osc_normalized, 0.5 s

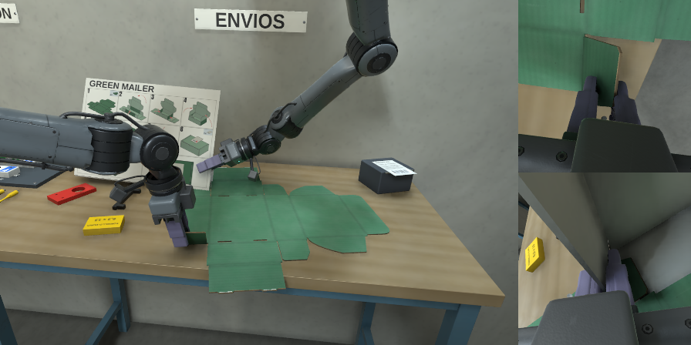R 408 -91 68, 26 87 -41, 76 -45 -47, 9. L 104 26 44, 8 -19 -98, -92 36 -14, 18. Base. Camera -491 109 435, 85 -36 -38, -38 -92 3

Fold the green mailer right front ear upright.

[0.065, -0.034, 0.023, 0.004, -0.080, -0.002, 0.99, -0.077, 0.001, 0.124, -0.137, -0.035, -0.043, 0.75, 0.000, 0.000, 0.000]
